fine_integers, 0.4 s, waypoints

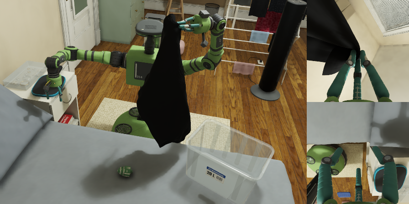R 402 -499 203, 8 0 -100, 50 -87 4, 82. L 520 205 788, 69 -72 7, 69 68 23, 13. Camera 1692 281 1222, -80 -11 -58, -18 98 6
40217,-49933,20347,30102,8055,1252,8166,51986,20514,78831,7577,13149,-4646,1268

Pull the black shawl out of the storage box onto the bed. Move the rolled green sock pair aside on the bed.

40203,-49870,20380,30097,8062,1253,8166,51962,20965,78031,7664,13334,-5025,715
